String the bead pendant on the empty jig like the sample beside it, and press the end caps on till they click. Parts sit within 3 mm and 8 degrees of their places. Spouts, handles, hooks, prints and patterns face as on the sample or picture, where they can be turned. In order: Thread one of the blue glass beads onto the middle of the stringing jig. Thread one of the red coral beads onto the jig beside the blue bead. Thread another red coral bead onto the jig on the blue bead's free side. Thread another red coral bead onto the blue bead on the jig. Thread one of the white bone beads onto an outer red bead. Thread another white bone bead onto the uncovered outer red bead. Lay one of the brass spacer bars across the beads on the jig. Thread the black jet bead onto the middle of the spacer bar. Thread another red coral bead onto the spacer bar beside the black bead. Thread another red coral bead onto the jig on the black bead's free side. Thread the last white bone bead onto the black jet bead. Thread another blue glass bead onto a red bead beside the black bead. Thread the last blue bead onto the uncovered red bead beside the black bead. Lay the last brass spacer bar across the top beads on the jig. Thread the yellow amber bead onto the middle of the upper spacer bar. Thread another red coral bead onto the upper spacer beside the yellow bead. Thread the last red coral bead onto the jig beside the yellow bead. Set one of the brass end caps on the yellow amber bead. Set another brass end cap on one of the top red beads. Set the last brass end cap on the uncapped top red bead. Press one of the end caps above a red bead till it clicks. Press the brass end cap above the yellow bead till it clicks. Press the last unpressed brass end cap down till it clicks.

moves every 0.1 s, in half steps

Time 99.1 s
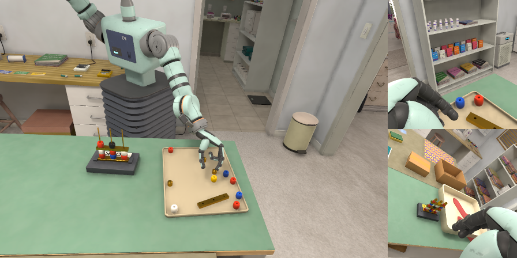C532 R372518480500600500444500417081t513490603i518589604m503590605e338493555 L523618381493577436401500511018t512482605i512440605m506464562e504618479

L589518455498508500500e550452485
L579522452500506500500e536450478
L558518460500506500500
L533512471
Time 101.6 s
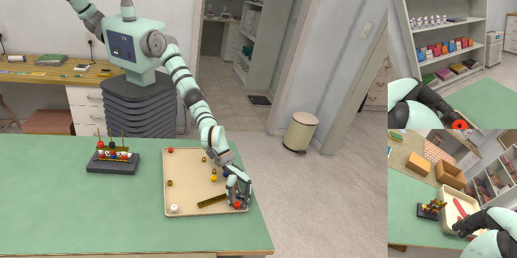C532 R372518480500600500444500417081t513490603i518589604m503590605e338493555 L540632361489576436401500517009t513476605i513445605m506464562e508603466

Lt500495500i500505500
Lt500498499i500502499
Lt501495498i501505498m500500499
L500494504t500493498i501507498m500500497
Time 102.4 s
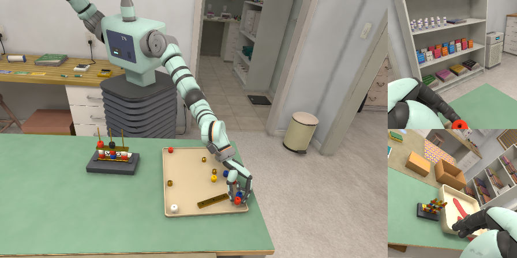C532 R372518480500600500444500417081t513490603i518589604m503590605e338493555 L540626361489576436401500517007t513474604i513447605m506463558e508603467

L466442521500504500500
L444444532500508500500m500500497e502522520
L427448545500510500500e497532526
L421452548500510500500e488536523
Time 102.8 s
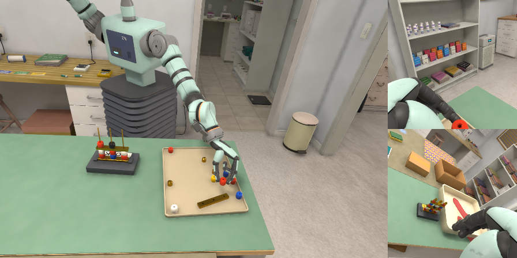C532 R372518480500600500444500417081t513490603i518589604m503590605e338493555 L527615369486576437403501523007t513475604i513447605m506463555e509608471

L419458548500512500500e482534518
L417462548500516502500m500499499e478530516
L415464548502518502500e474528513
L413464549502518500500e473524507
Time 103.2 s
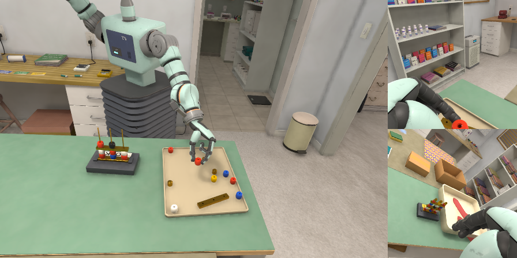C532 R372518480500600500444500417081t513490603i518589604m503590605e338493555 L508607379479576439406500534007t513475604i513447605m506463554e504615475

L413466549500518500500e469524505
L413468547500518500500e464522502
L413468545502518502500e458518498
L411470545502518502500e452516493
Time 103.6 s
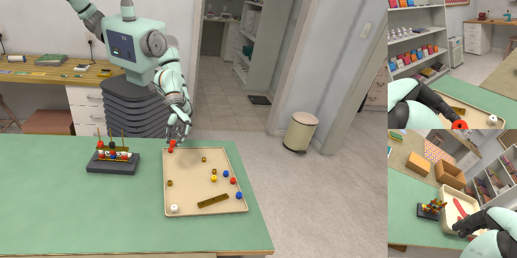C532 R372518480500600500444500417081t513490603i518589604m503590605e339493555 L489601389471576442411500546008t513475604i513447605m506462554e496620476

L409472545500518500500e446516492
L409472545500516500500e437514489
L407472545502512500500e427510486
L405474541502512500500e421508486
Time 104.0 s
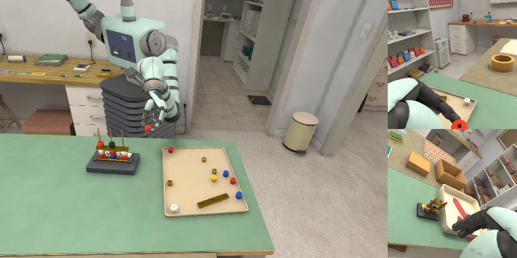C532 R372518480500600500444500417081t513490603i518589604m503590605e339493555 L469595399465577446416501555008t513475604i513447605m506462554e483623474

L410476535500510502500e423504490
L429482523500506502500e440500494
L452490513500504500500e462498494
L477494508500504500500e482498496
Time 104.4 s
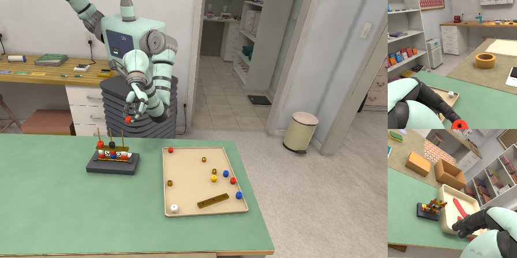C532 R372518480500600500444500417081t513490603i518589604m503590605e339493555 L456593403463576447419501558008t513475604i513447605m506462554e470624473

Le494498497
hold
hold
hold
L500496502500500500500
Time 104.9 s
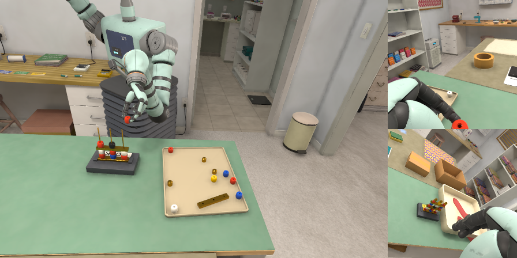C532 R372518480500600500444500417081t513490603i518589604m503590605e339493555 L456593403462576448419500559008t513475604i513447605m506462554e470624473

L496496500
L493496493
L489498487
L486500484
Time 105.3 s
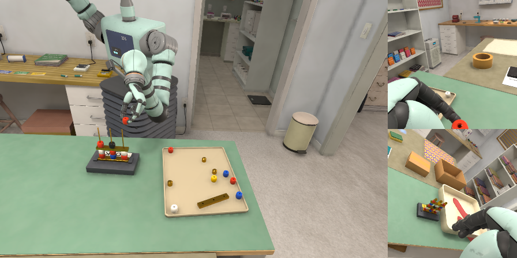C532 R372518480500600500444500417081t513490603i518589604m503590605e339493555 L454593401462576448419500559008t513475604i513447605m506462554e470623472

L485500486
L491502491
L494504495
L496506500
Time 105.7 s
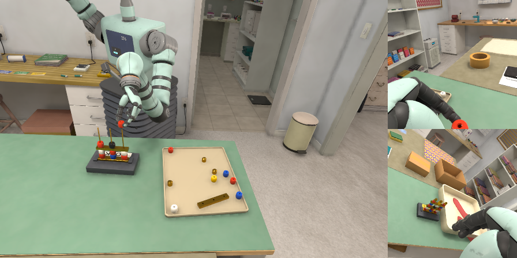C532 R372518480500600500444500417081t513490603i518589604m503590605e339493555 L452594398462577448419500559008t513475604i513447605m506462554e470623471

L498508502
L500510504e517502506
L502516504t499493498
L500528502
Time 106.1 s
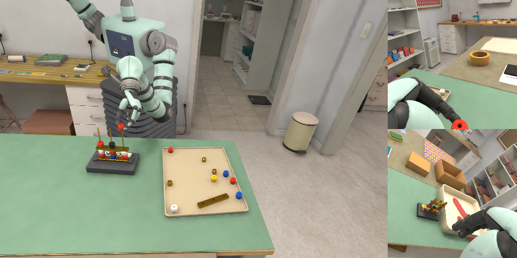C532 R372518480500600500444500417081t513490603i518589604m503590605e339493555 L452598398462576448419500559007t513475604i513447605m506462554e474624473

L500542502
L500556504e541514530
L500556504e541512528
L500542502e530508521
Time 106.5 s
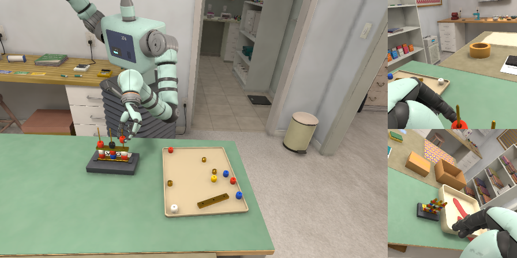C532 R372518480500600500444500417081t513490603i518589604m503590605e339493555 L452609398462576448419500559007t512474604i513447605m506462554e482627479

L500526502t501496499i501503499e517504512
L500510504t500499500i500500501
L500502504t500501500i500499500
Lt500502500i500499500
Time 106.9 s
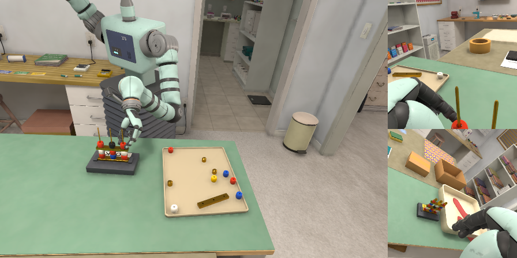C532 R372518480500600500444500417081t513490603i518589604m503590605e339493555 L452614398462576448419500559009t512475604i513445606m506462554e484628481

Lt500503500i500498499
Lt500503500i500497500
Li500498500
Lm500501504
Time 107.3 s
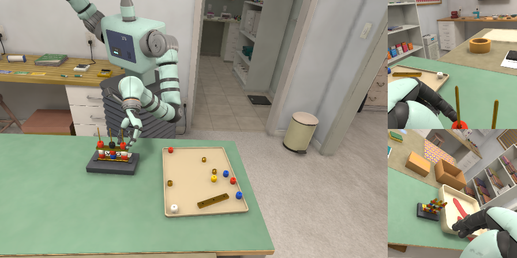C532 R372518480500600500444500417081t513490603i518589604m503590605e339493555 L452614398462576448419500559013t512478604i513443605m506462554e484628481

L500494504i500499500m500501506
L507486513t501501500m500501506
L514474522t501503500i500498500m499500505
L521468526i500497500m499500502
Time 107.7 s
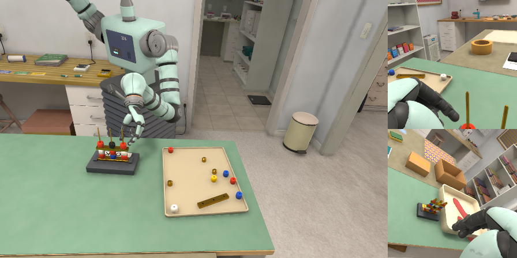C532 R372518480500600500444500417081t513490603i518589604m503590605e339493555 L454610400462576448419500559015t513480604i513441605m505464561e484628482

L532466521500498500500m500500502
L553478497500496500500e523492494
L572492469500494500500t500501500e549482489
L582504450500492500500e558476488
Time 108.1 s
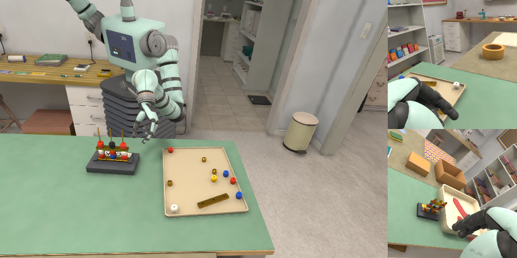C532 R372518480500600500444500417081t513490603i518589604m503590605e339493555 L467607397464576447417500556018t513482604i513439605m506464562e489627481

L581514440500490500500e554472487
L577518434500488500500e546470485
L573522431498488498500e538470482
L571526431498488498500e530470479
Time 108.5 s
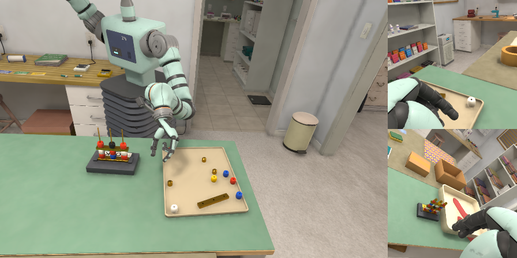C532 R372518480500600500444500417081t513490603i518589604m503590605e339493555 L484613382468577444413500549018t513482604i513439605m506464562e499620478

L568528429498488500500e523468474
L564532426498490500500e515464469
L557534429498492500500e507464467
L540528444498494500500
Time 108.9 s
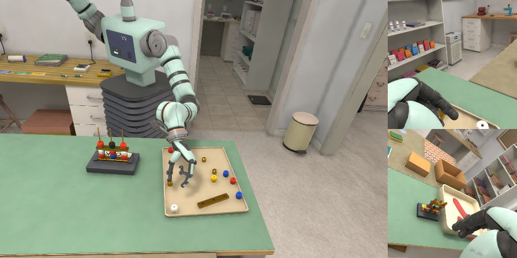C532 R373518479500600500444500417081t513490603i518589604m503590605e339493555 L497621365472577442410499543018t513482604i513439605m506464562e503613471

L522520464498496498500
L510508485
L502500498
L498496502
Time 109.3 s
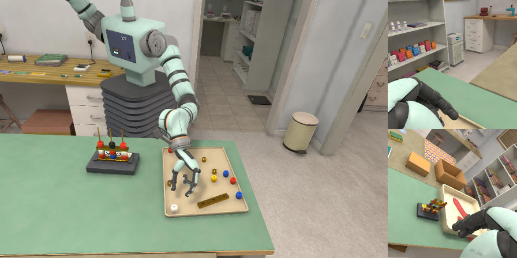C532 R372518480500600500444500417081t513490603i518589604m503590605e338493555 L500623362473577442409500542018t513482604i513439605m506464562e502610469

hold
L498498502
L496502496
L491506487
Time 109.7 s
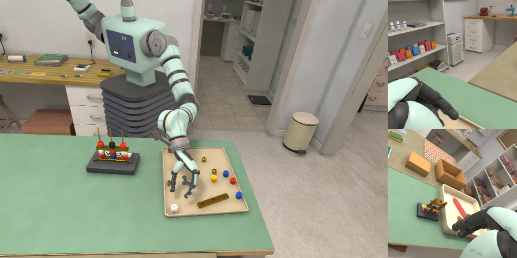C532 R372518480500600500444500417081t513490603i518589604m503590605e338493555 L499624360473577442409500542018t513482604i513439605m506464562e501610468

L488514479
L487520474
L490522481
L491522489t500497500i500503500
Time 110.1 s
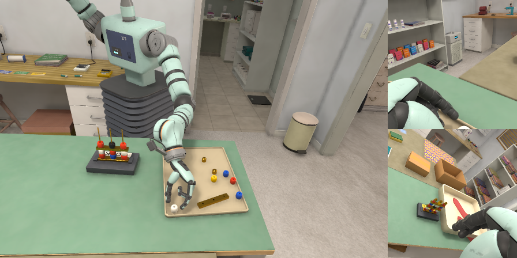C532 R372518479500600500444500417081t513490603i518589604m503590605e338493555 L496629355473577442409500542018t513482604i513439605m506464562e498608464

L496512496t500495500i500505500
L498502502i500505500
L500498504t500496500i500505500
Lt500496500i500505500
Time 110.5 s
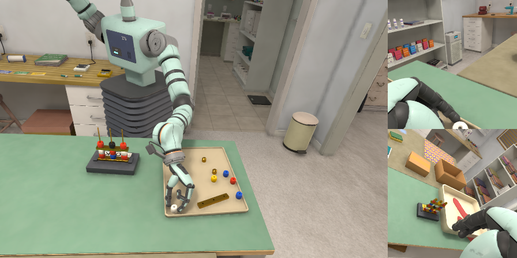C532 R372518480500600500444500417081t513490603i518589604m503590605e338493555 L496631355473576441409500542010t513477604i513445606m506464562e497609464

Li500505500
Lt500496500i500506500
Lt500499499i500502499
Lt500495499i501506498m500500499
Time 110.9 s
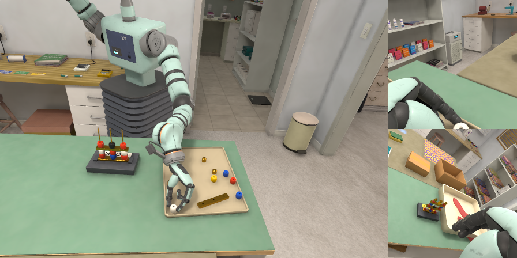C532 R372518480500600500444500417081t513490603i518589604m503590605e338493555 L496631355473576441409500542008t513476604i513448606m506464562e497609464

Lt500494498i501506498m500500497
Lt500493498i501507498
Lt501493498m500500497
Lm500500497
hold
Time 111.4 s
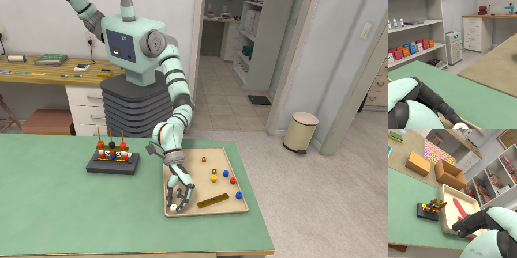C532 R372518480500600500444500417081t513490603i518589604m503590605e338493555 L496631355473576441409500542006t513475604i513448605m506464558e497609464

Lm500500497
L502494504t500493498i501507498
L502492504m500500498
L500482504
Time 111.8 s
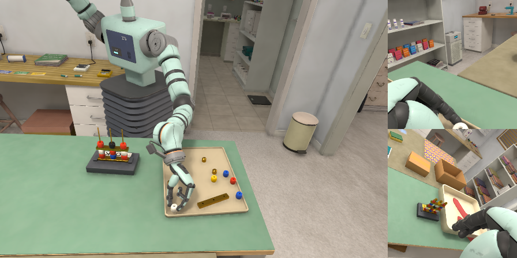C532 R372518480500600500444500417081t513490603i518589604m503590605e338493555 L496630355473577441409500542006t513474604i513448605m506464555e497609464

L498468502m500499498
L493446509500498500500
L482424522500494500500e496496496
L466418539500490500500e486506499
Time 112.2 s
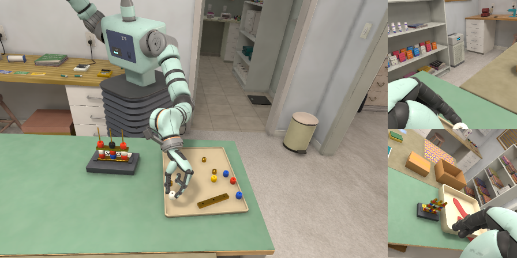C532 R372518480500600500444500417081t513490603i518589604m503590605e338493555 L494618358475576441408500539007t512474604i513448605m506463554e497608463

L452424555500488500500e470518501
L441434564500486500500
L437440570500484500500
L434446572502482500500
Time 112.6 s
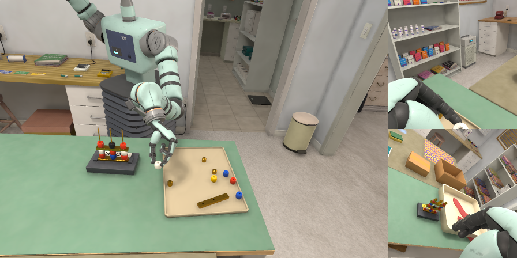C532 R372518480500600500444500417081t513490603i518589604m503590605e338493555 L481604372482576438404500529007t512474604i513448605m506463554e487614465

L430450571502480500500e410520499
L426454573500478500500e403516502
L426458575500478500500e395510507
L424462573500480500500
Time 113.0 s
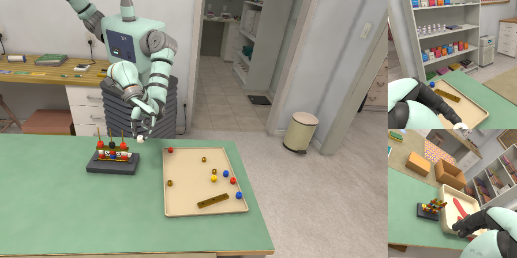C532 R372518480500600500444500417081t513490603i518589604m503590605e339493555 L466595387491576436401500514007t512474604i513448605m506463554e466618465

L420466572500482500500
L416474570502484500500
L413480565502486500500
L422488552502490498500
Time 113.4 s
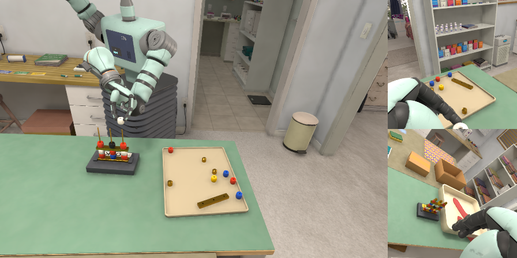C532 R372518480500600500444500417081t513490603i518589604m503590605e339493555 L449591401498576435400500503007t512474604i513448605m506463554e444617471

L442498532500494498500e441494530
L464504514500496500500
hold
L498498504t502493499
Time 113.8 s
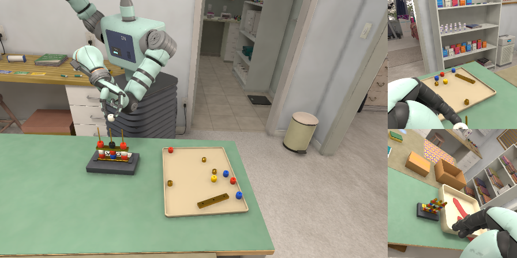C532 R372518480500600500444500417081t513490603i518589604m503590605e339493555 L442592404500576436400500500007t512474604i513448605m506463554e435616476

hold
hold
L500496502
L500496500
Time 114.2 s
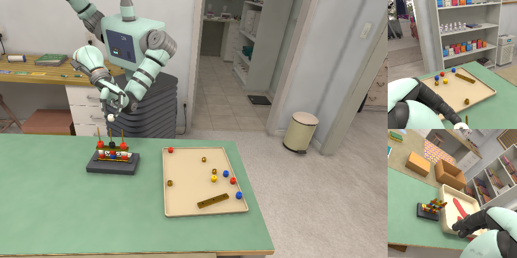C532 R372518480500600500444500417081t513490603i518589604m503590605e339493555 L442591404500577436400500500007t514475605i513448605m506463554e435616476

L501496494
L501498486
L502500482
L502500480
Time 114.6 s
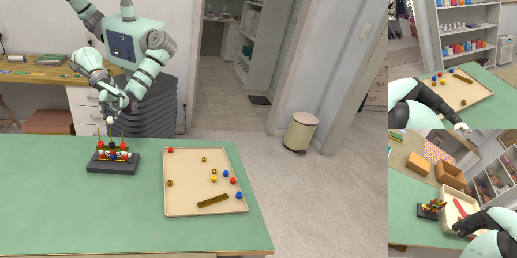C532 R372518480500600500444500417081t513490603i518589604m503590605e339493555 L443592400500577436400500500007t514474605i513448605m506463554e436615474

L502500484
L501502490
L500504496
L500506500
